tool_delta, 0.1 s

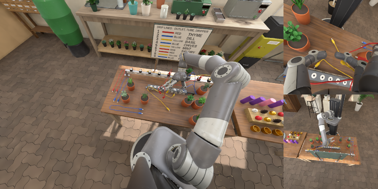R 297 708 420, -14 74 -66, -97 -23 -5, 21, tips 0 -23 158, 30 124 157, 0 21 160, -30 131 151. Base. Head 35 61. Camera 858, 0 87 49, 100 0 0

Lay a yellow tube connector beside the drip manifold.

R522506517502498500499t500500500i500500500m500500500r500503493 B500500500
